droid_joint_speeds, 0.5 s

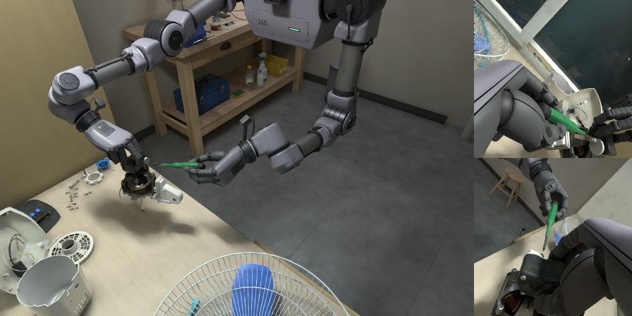R joints 71 -6 20 46 -100 -99, 630 -72 253, -5 19 -98, -32 93 20, 37, tips 16 16 124, 22 66 126, 5 69 125, -12 43 55, -28 40 51. L joints -3 1 103 -136 33 -132, 538 69 259, 48 -86 -18, -85 -51 17, 7, tips 15 -34 124, 21 -58 126, 5 -53 125, -12 -43 56, -28 -41 50. Torso joints 512. Base. Camera 889 581 797, -54 -53 -65, -67 74 -4

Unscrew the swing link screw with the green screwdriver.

[0.00, 0.00, 0.00, 0.00, 0.00, 0.00, 0.77, 0.000, 0.000, 0.000, 0.000, 0.000, 0.000, 0.000, 0.000, 0.000, 0.000, 0.000, 0.000, 0.000, 0.000, 0.000, 0.00, 0.00, 0.00, 0.00, 0.00, 0.00, 1.00, 0.000, 0.000, 0.000, 0.000, 0.000, 0.000, 0.000, 0.000, 0.000, 0.000, 0.000, 0.000, 0.000, 0.000, 0.000, 0.000, 0.000, 0.000, 0.000]
